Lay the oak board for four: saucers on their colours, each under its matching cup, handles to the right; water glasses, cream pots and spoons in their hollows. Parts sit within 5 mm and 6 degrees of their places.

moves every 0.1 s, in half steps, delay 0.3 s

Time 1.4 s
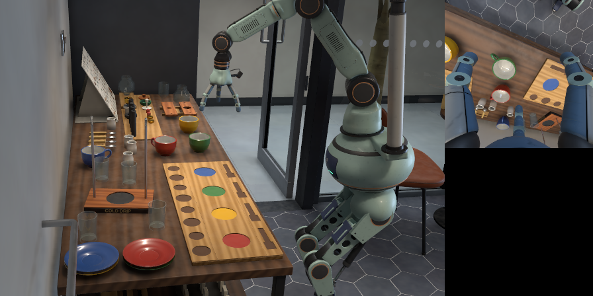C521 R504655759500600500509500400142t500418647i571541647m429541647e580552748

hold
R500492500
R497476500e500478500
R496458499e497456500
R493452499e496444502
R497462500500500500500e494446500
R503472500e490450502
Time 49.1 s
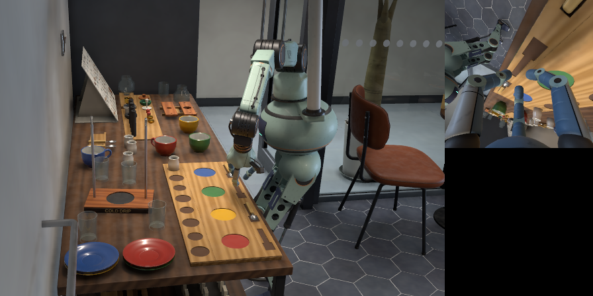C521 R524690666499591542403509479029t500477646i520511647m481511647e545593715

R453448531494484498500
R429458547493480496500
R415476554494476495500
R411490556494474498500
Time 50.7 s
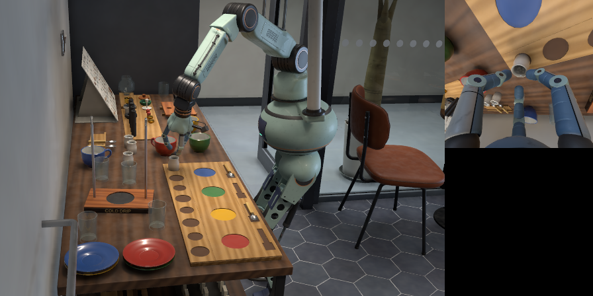C521 R462681706485597521436507423029t500477646i520511647m481511647e515567746

R413506557497474503500
R413506557497474503500
R411506559497472503500
R411506559499472504500
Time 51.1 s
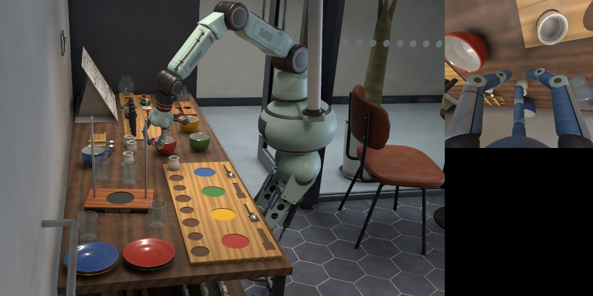C521 R442682719480597515454504411029t500477646i520511647m481511647e506569755

R410504557498474506500
R411506559498474506500
R411506559498472506500
R411506559499472507500
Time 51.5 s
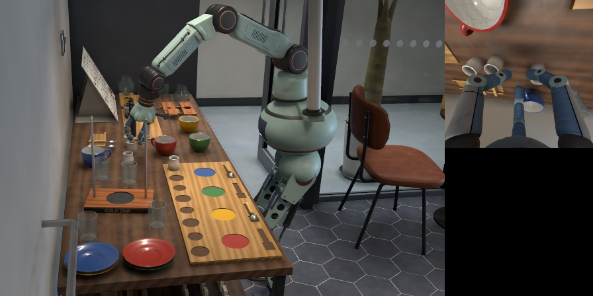C521 R422683732475597508473501404029t500477646i520511647m481511647e498574764

R411508559499474507500
R410510557499474507500
R411514556499474507500
R418520554501474508500
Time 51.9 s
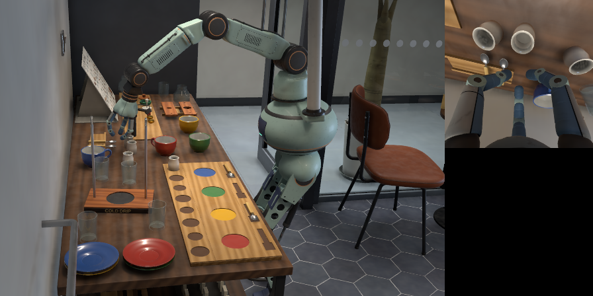C521 R402685744470595501493499400029t500477646i520511647m481511647e490584773

R434530544502478507500
R456536528500486506500
R478524513499492504500
hold
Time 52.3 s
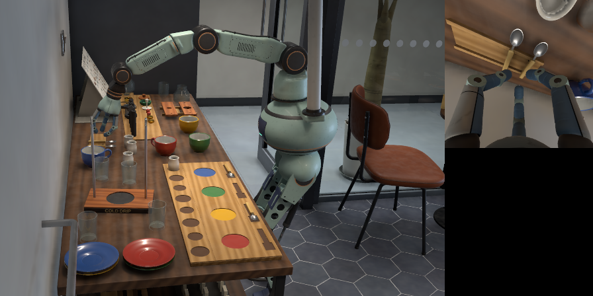C521 R384688757466594495513500401029t500477646i520511647m481511647e484603780

hold
hold
R498500499
hold
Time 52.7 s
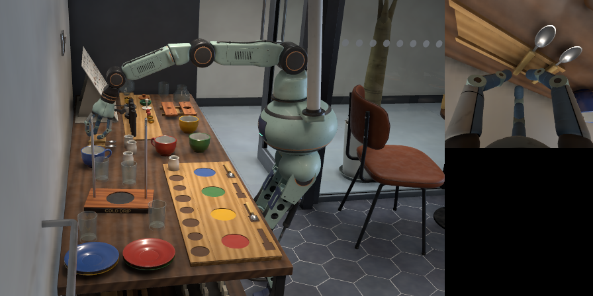C521 R379692759465593493518500402029t500477646i520511647m481511647e483609782

R498508499
R495520496
R495530496501498498500
R497530497
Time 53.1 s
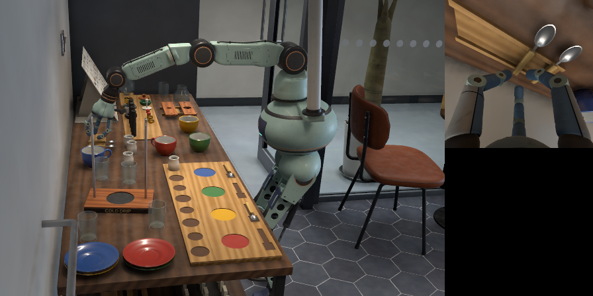C521 R379692759465593493518500402029t500477646i520511647m481511647e483610782

R500524500t500505500i495497500m504497500
R500516500
R499508502t500505500i495497500m505497500
Ri498499499m502499499
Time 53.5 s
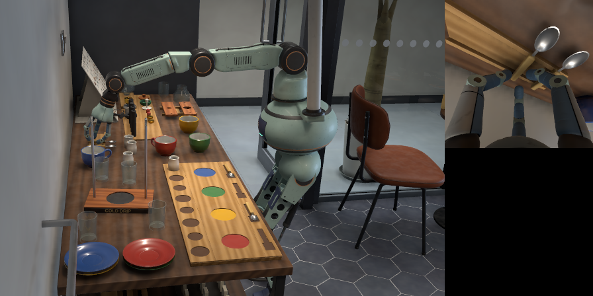C521 R379699758466594494519500402029t500477646i519511647m481511647e483621781

Rt500503499i495497498m505497498
Rt500506497i491495495m508495495
Rt500508496i490493495m510494495
Rt500508496i493494496m507495496
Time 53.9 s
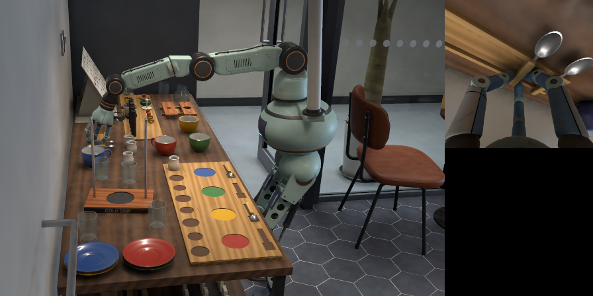C521 R379700759465594494519500402018t500482647i514509647m486509646e483623782

Rt500509496i497495498m503495498
Rt500510496i499495499m501495499
Rm500494499
Ri499494498
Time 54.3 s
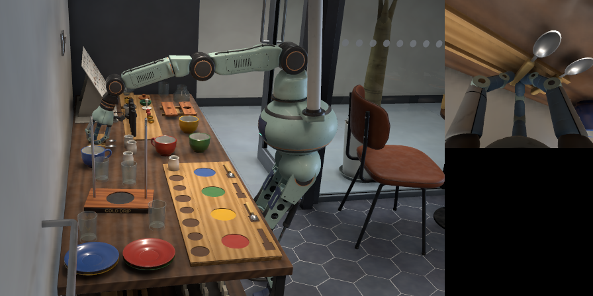C521 R379700759465594494519500402009t500483646i508507644m492507644e483623782

hold
R501484498
R505456497500502500500
R517432489500506500500i500493499m500493499
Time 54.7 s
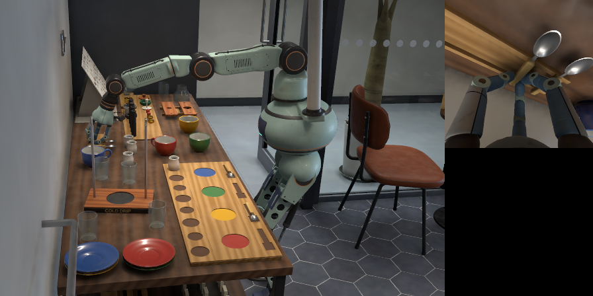C521 R379700759465594494519500402009t500483646i508507644m492507644e483623782

R538418477500514500500
R561424465501522498500
R578444454501526498500t500510495i501493498m499493499
R588470449503526497500
